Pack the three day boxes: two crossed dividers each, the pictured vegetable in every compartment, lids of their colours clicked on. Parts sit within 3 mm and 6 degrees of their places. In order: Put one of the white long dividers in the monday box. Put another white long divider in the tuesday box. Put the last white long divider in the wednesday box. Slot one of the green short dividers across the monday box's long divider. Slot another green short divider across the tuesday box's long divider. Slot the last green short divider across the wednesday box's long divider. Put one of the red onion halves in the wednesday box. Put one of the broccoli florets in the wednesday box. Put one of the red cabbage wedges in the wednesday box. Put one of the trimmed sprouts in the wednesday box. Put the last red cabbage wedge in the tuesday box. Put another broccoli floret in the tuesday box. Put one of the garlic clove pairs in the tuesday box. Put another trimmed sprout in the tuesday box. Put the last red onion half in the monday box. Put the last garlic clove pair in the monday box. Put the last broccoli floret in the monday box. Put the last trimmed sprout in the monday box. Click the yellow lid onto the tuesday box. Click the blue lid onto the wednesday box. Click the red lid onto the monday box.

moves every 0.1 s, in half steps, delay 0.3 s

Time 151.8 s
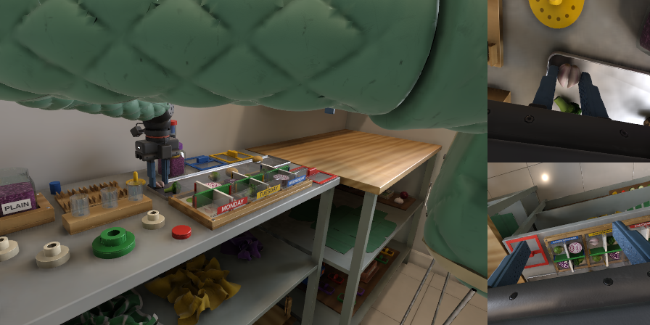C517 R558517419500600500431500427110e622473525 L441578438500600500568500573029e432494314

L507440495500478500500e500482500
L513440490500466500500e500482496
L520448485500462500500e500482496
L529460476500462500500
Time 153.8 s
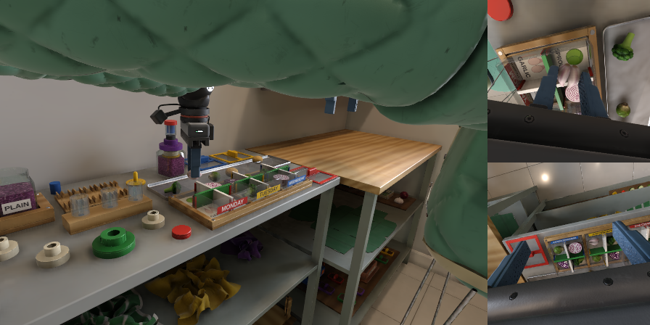C517 R558517419500600500431500427110e622473525 L472559411500600500460500592029e433485292

L537516471500466500500
L529536476500474500500
L515560489499488498500e497530508
L505566498e498528516
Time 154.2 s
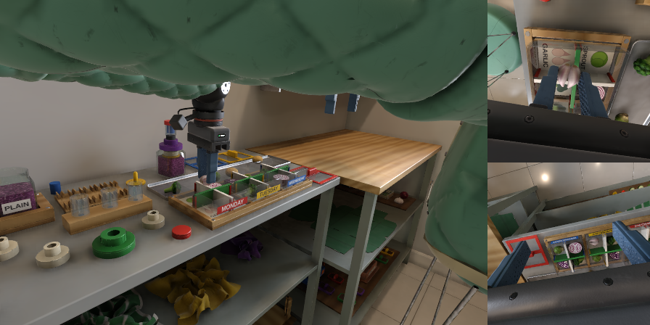C517 R558517419500600500431500427110e622473525 L479560404500600500439500579029e433486288

L503550501500500500500
L503526501
hold
hold
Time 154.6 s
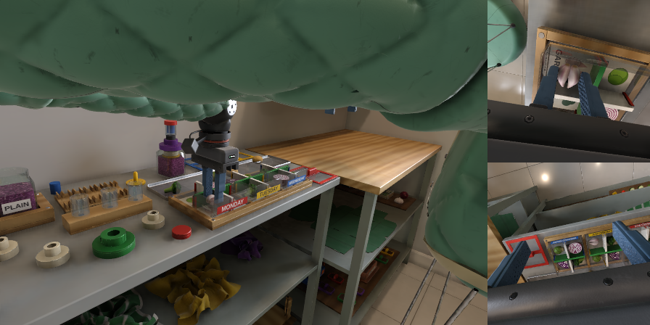C517 R558517419501600500431500427110e622474525 L484572400501600500427501569029e433491288

hold
hold
L502498499500500500505
hold
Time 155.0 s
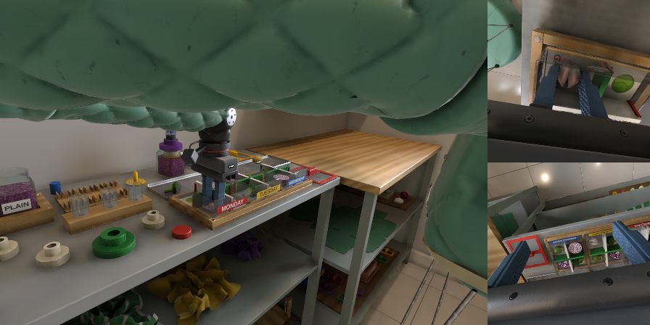C517 R558517419500600500431500427110e622474525 L484575400500600500427500569029e433493289

hold
hold
hold
hold
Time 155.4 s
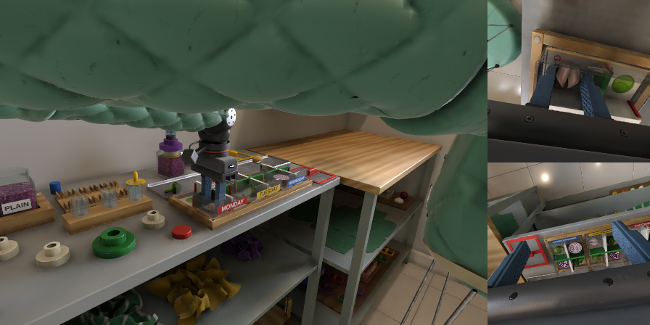C517 R558517419500600500431500427110e622474525 L484576400501600500427500569034e433493288

L503484501
L503468501
L503452501
L501442502500502500500
L486444517500510500500
L471458533500520500500e498480525
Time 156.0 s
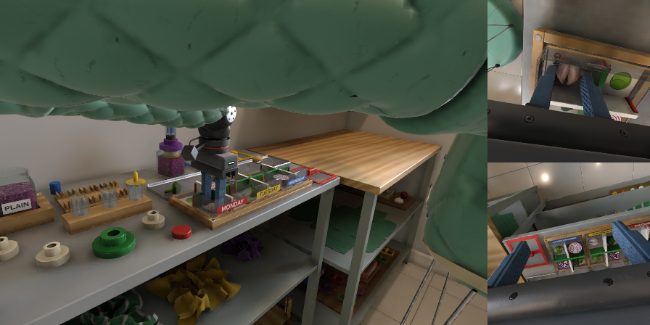C517 R558517419500600500431500427110e622474525 L484574400500600500427500569034e433492288

L456476550500528500500e496482541
L445488559500532500500
L442496563500534500500
L444500562501534502500
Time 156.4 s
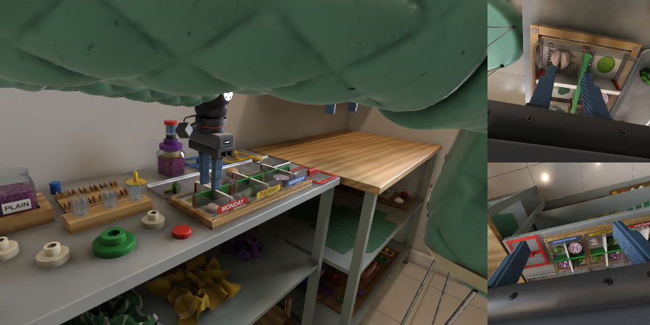C517 R558517419500600500431500427110e622474525 L480562404501600500433500574034e433487289

L442500563501534502500
L445506559501534502500e499504557
L454516549501530502500
L465522539501524502500
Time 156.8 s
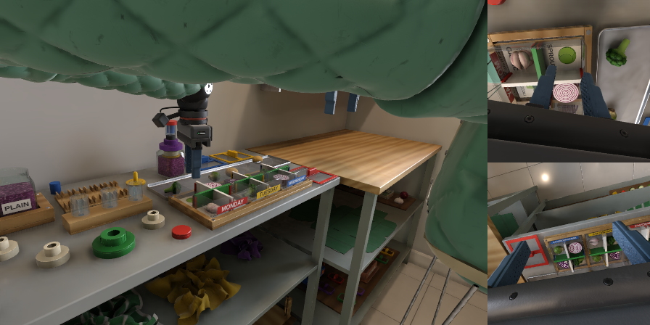C517 R557517419501600500431500427110e622473525 L468561417501600500454501589034e432486298

L478524525500516500500
L491522510500510500500
L501510502
hold
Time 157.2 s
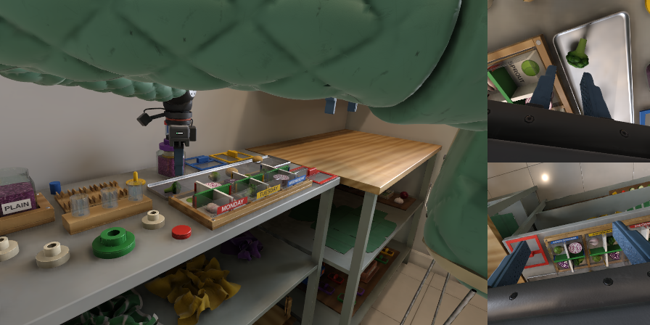C517 R558517419500600500431500427110e622473525 L457565428500600500475500597034e432487306

hold
L502498499
L500500500501500502517
L500506500
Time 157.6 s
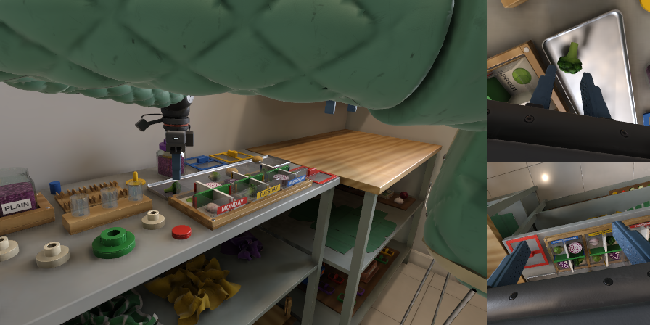C517 R558517419500600500431500427110e622473525 L456568430500600500479501598034e432489308

L503510501500500500500
L503510501
L503510501
L502518499
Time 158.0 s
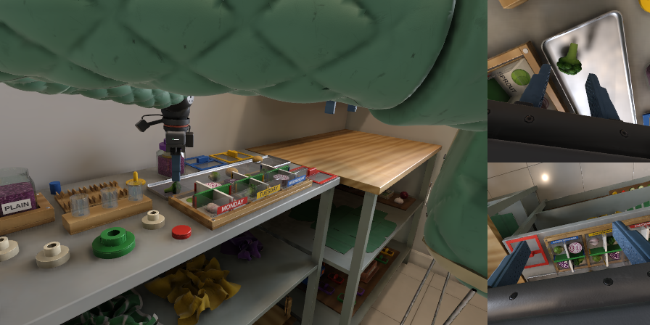C517 R558517419500600500431500427110e622473525 L456569430500600500479500598051e432489308

L502524499
L504524498e501514517
L504518498e501508517
L502508499
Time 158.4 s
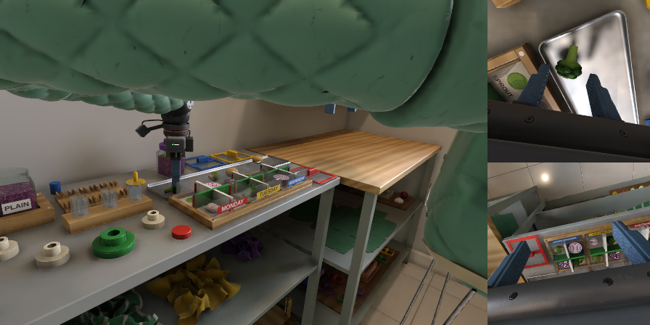C517 R558517419500600500431500427110e622473525 L456572430500600500479500598051e432491309

hold
hold
hold
L503496501500500500483
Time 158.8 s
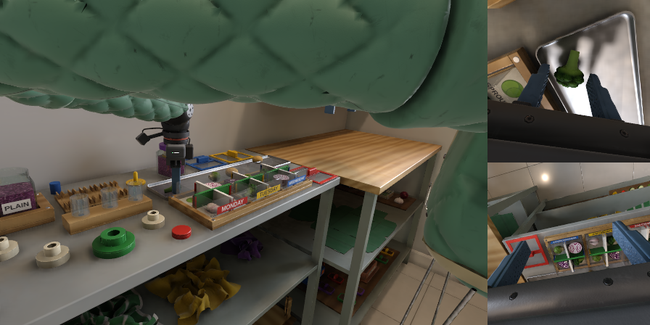C517 R558517419500600500431500427110e622473525 L455577430500600500479500598051e432492309

hold
hold
L504498498
L504486498
L502466499
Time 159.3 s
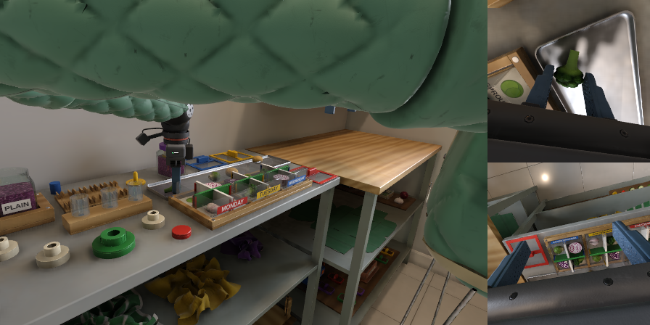C517 R558517419500600500431500427110e622473525 L455577430500600500479500598037e432493309

L507440497500492500500
L520418491500480500500
L543418483500470500500e501466497
L571442473500466500500
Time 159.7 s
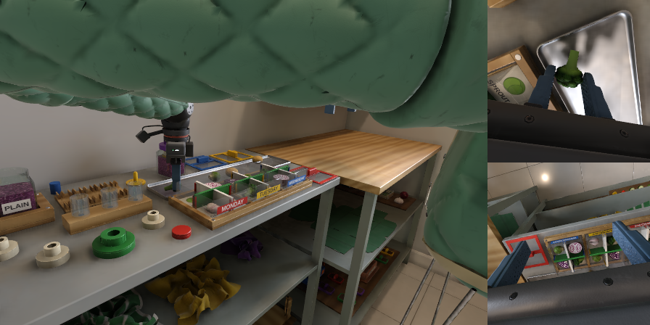C517 R558517419500600500431500427110e622473525 L456575430500600500479500598036e432491309

L588470466500466500500
L597486462500466500500
L598496459498466501500e500500511
L600500458498464501500e500500515
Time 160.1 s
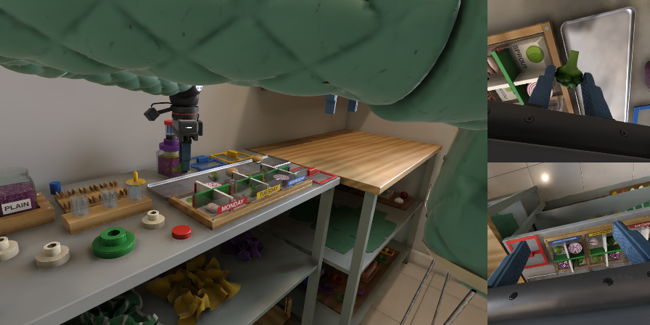C517 R558517419500600500431500427110e622474525 L462560427500600500463500593036e432485306

L589506465500468500500e500508515
L573518472499474498500e499518518
L550538480499482498500e499526518
L523560492e498534516
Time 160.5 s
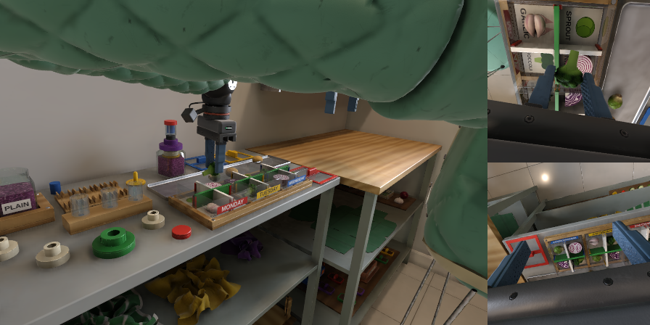C517 R558517419500600500431500427110e622473525 L482558419499600500440500580036e432484305

L507570497
L500552500
L500528500
L504508498
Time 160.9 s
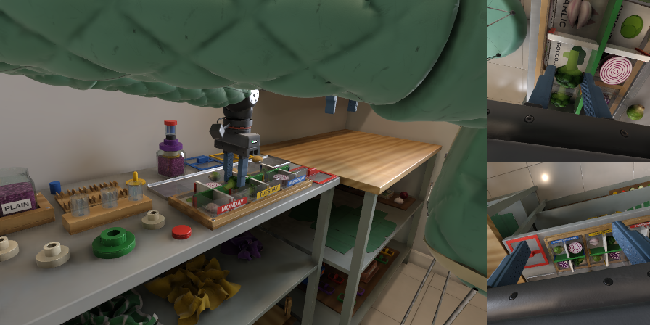C517 R558517419500600500431500427110e622473525 L496567414500600500427500569036e432489308

hold
L502498499
hold
hold
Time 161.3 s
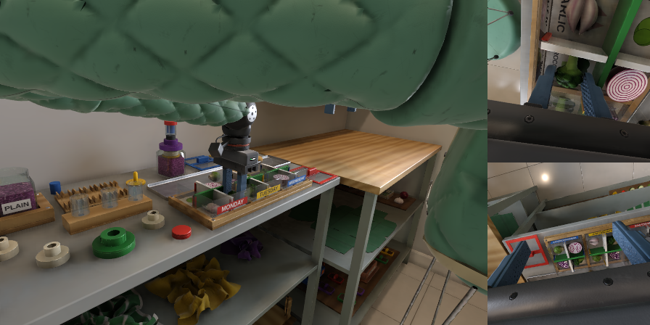C517 R558517419500600500431500427110e622473525 L496575414500600500428500569036e432493309

L502498499500500500504
hold
hold
hold
hold
